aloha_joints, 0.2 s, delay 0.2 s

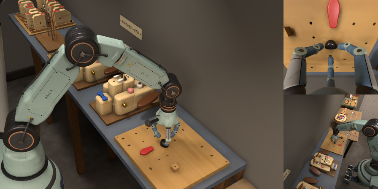R joints 13 24 97 2 51 -82, 487 -111 40, 0 0 -100, 37 93 0, 44, tips 0 -30 147, 26 15 146, -26 15 146. Torso joints 275. Base. Camera -16 -933 957, 35 73 -59, 91 -42 2
[0.221, 0.422, 1.685, 0.037, 0.898, -1.435, 0.31, 0.000, -0.030, 0.147, 0.026, 0.015, 0.146, -0.026, 0.015, 0.146, 0.275, 0.000, 0.000, 0.000]

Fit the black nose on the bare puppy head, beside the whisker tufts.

[0.220, 0.453, 1.708, 0.038, 0.844, -1.429, 0.24, 0.000, -0.025, 0.147, 0.022, 0.013, 0.146, -0.022, 0.013, 0.146, 0.275, 0.000, 0.000, 0.000]
